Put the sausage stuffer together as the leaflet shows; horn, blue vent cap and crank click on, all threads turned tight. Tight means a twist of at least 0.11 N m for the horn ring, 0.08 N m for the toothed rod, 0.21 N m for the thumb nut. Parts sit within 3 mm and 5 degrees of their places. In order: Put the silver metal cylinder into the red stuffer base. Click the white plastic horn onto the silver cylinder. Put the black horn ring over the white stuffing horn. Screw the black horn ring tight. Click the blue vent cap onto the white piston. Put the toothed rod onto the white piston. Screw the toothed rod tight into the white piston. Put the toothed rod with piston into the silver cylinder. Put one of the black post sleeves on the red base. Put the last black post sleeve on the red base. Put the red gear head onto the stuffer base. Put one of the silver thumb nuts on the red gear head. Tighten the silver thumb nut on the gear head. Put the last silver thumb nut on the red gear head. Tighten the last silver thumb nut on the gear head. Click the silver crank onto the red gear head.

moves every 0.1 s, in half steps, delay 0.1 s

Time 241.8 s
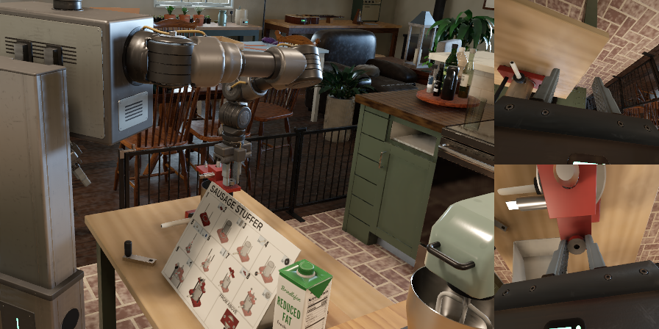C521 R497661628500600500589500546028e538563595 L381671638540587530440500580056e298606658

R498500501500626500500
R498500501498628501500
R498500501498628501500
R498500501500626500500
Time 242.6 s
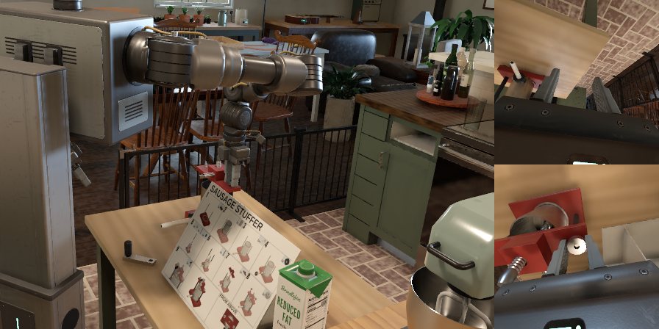C521 R497661628499600500536500407028e539567592 L381671638540587530440500580056e298606658

R498500501498626501500
R498500501498626499500
R498500501498626501500e498512499
R498500501498628501500e498504501
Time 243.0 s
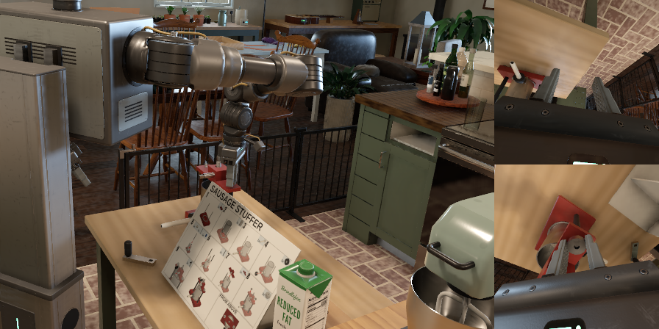C521 R497661627500600500456500410028e539568592 L381671638540587530440500580056e298606658

R496500501498628501500e499490504
R498500501498624501500
R498500501500604500500
R498500501500578500500
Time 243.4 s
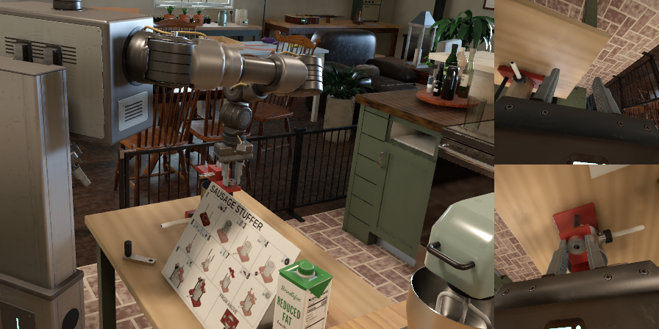C521 R497661627500600500404500471028e539568592 L381671638540587530440500580056e299606658

R498500501500544500500
hold
hold
hold
